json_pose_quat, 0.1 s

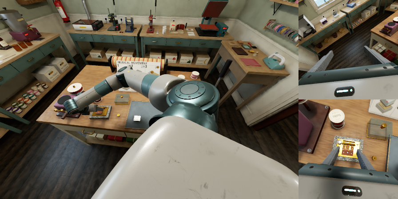R 681 -226 89, 26 -41 -87, -85 -53 0, 71. L 412 507 556, 81 4 -58, -7 -99 -16, 128. Base. Head -59 51. Camera 93 -63 769, 32 -54 -78, -86 -51 0
{"right": {"position": [0.681, -0.226, 0.089], "rotation": [0.123, 0.846, -0.470, 0.221], "gripper": 0.071}, "left": {"position": [0.412, 0.507, 0.556], "rotation": [0.054, -0.888, 0.066, -0.452], "gripper": 0.128}, "base": [0.000, 0.000, 0.000], "head": [-1.033, 0.892]}

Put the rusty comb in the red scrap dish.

{"right": {"position": [0.682, -0.226, 0.069], "rotation": [0.122, 0.846, -0.470, 0.221], "gripper": 0.065}, "head": [-1.031, 0.893]}
